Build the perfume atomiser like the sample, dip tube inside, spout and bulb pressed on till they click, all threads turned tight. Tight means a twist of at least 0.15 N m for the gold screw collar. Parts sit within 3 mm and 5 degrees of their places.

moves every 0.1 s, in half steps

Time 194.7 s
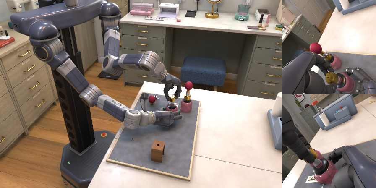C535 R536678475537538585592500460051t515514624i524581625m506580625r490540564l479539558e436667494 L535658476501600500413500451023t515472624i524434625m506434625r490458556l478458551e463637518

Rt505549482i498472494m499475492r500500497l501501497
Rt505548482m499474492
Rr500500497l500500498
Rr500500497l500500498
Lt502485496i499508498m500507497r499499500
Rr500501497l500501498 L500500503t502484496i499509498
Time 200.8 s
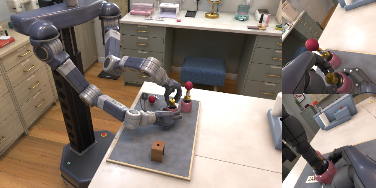C535 R536678475537538585592500460051t515514624i523580625m506579625r490543556l478541551e436667494 L536663476501600501416501446026t515475624i524434626m506434626r490460566l478460559e464638519

Lt501500500i500501500m500501500
L498500501498500501500t501490498i499506498m500505498r500500499l501500499
L498500501498502501500t502480494i499511497m500509496r500500497l501500497
L498498501500524500500t503473490i498514495m499513494
L497498503500550500500r500500497
L498498504500576500500t502474491i498515495m499513495r500500497l501500498e467552526
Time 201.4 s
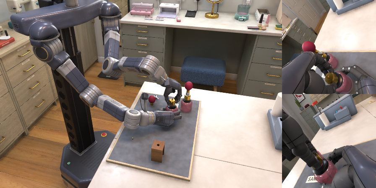C535 R536678475537538585592500460051t515514624i523580625m506579625r490543556l478541551e436667494 L536664476500600500407500463021t516472624i524435625m506435625r490460563l479460557e462642521

L498498504500596500500t501477493i498514496m500512496l501499498
L497500505500604500500t501475491m500513495r500500497l500500498
L500500506500606500500t500478493i498512496m500511496r500499497l500500498
L500500506500606500500t499484495i498510497m500508497l500500498
L501500504500606500500t499488497i499508498m500506498r500499498l500499498
